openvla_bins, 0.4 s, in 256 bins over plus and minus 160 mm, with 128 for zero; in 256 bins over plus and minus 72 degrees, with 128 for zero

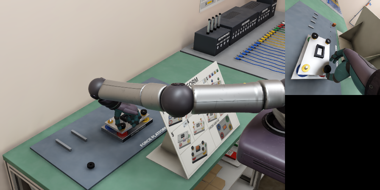R -62 120 1467, -1 85 53, 89 -23 39, 42, tips 15 16 125, 24 73 126, 6 73 125, -10 40 66, -21 39 60. Base. Camera 951, 1 -85 -53

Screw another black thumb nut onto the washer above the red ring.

125 126 132 128 128 128 72 128 131 128 128 128 128 128 128 128 128 128 128 128 128 128 128 128 128
